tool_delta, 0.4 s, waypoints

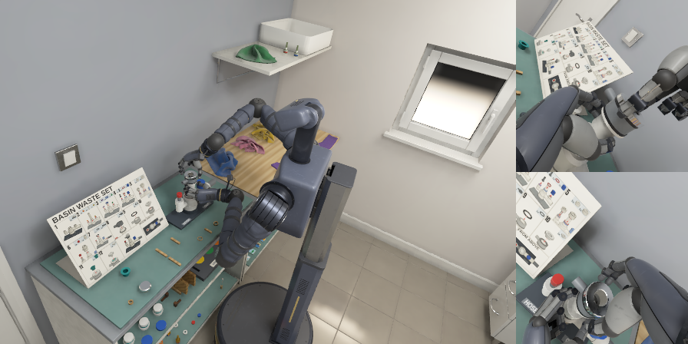R -182 885 1187, 1 100 0, -96 1 29, 66, tips 14 6 124, 24 87 125, 6 87 125, -10 42 60, -21 40 55. L -178 945 1185, -74 9 67, 67 0 74, 36, tips 14 -22 124, 24 -73 125, 6 -73 125, -10 -43 56, -22 -42 51. Base. Camera 1131, 8 57 82, 99 -14 0

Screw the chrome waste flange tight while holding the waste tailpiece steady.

R499501500500500417501t500499500i500500500m500500500r500498505l500500502 L500500500500500500486t502483496i499509498m500508498r500501500l501501501 B500500500
